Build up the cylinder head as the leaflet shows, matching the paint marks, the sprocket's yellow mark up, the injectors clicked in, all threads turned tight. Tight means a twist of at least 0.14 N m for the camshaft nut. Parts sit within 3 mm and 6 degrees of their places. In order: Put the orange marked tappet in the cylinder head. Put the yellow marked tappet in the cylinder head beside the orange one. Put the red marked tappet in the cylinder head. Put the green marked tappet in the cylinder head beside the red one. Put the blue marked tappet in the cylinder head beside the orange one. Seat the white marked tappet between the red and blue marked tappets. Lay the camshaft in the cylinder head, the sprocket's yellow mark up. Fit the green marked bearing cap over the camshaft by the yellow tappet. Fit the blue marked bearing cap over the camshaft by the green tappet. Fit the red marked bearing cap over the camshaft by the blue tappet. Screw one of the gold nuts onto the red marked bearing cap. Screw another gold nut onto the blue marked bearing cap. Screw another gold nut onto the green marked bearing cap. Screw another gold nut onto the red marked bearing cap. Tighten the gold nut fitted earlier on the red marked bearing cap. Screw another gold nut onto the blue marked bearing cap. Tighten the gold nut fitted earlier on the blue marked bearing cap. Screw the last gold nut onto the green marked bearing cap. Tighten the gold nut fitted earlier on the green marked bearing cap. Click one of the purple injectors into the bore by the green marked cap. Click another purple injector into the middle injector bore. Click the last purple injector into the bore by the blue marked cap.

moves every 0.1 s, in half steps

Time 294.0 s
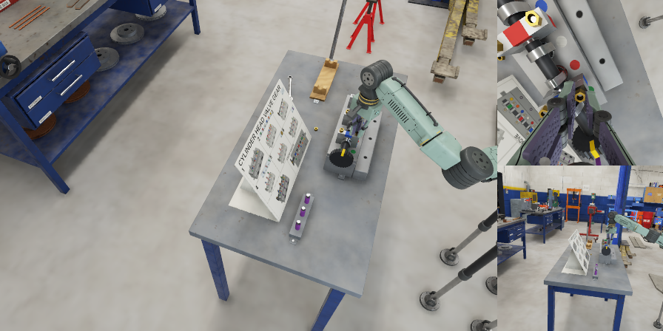C553 R589732462500600500562500422012e645699397

R500500502500610500500e500498502
R500500502500610500500
R500500502500612500500e500496502
R500500502500612500500e504488501
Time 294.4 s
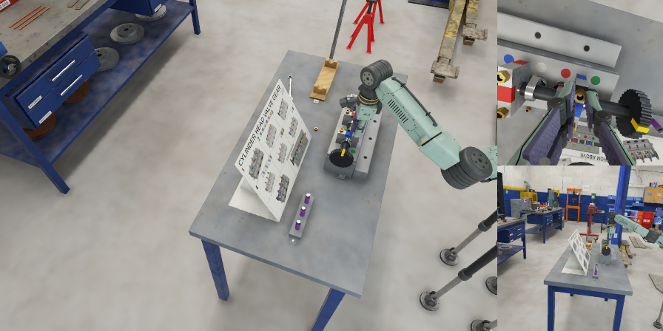C553 R589732463500600500475500403012e644699397

R500500502500602500500
R500500502500564500500
R500500500500524500500
hold
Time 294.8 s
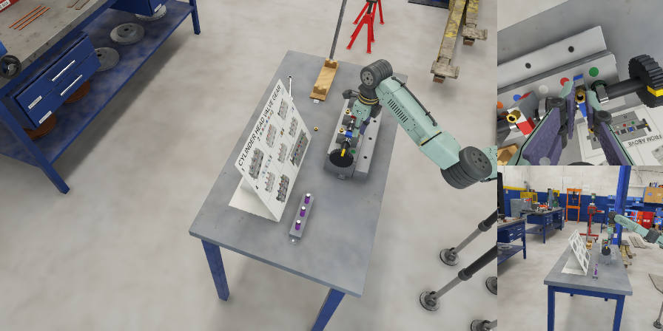C553 R589732463500600500432500426012e644700398

R498500500500500500500
hold
hold
R498500500500500500510
R498500500500500500509
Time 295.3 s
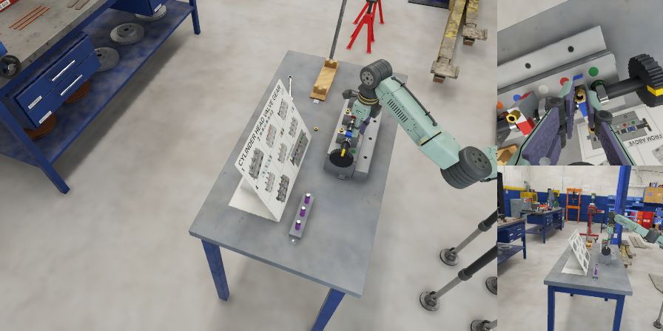C553 R589732463500600500432500427017e644700398

hold
hold
R500500500500492500500e505492497
R500500500500452500500e507484497
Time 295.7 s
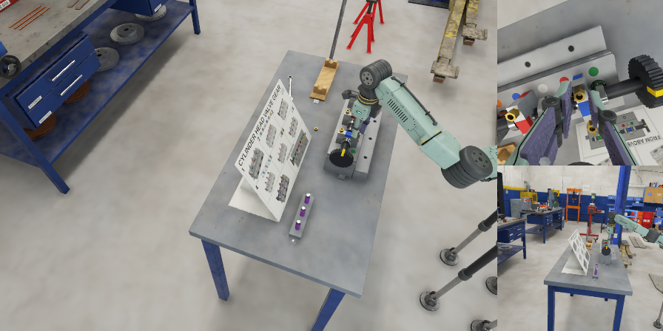C553 R589732463500600500434500425021e644699398

R500500498500408500500
R500500498500388500500e509480496
R500500498500384500500
R501500496500384500500e511476498
